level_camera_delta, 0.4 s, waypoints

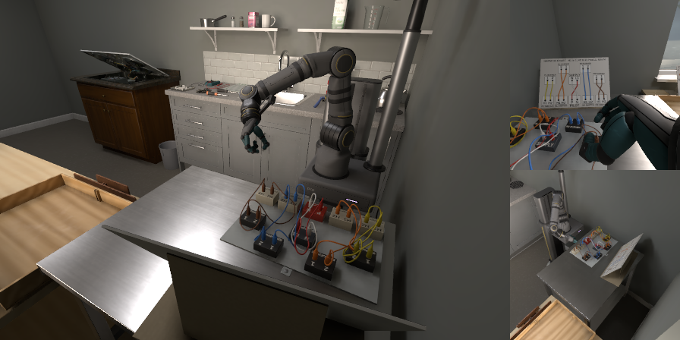R 26 320 684, 54 69 -48, -66 -1 -75, 12, tips 14 22 91, 15 57 92, 5 37 62. Base. Camera 621, 1 49 87, 100 -1 0

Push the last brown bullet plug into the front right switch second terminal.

R501500496502503501501t500500500i500500500m500500500 B500500500
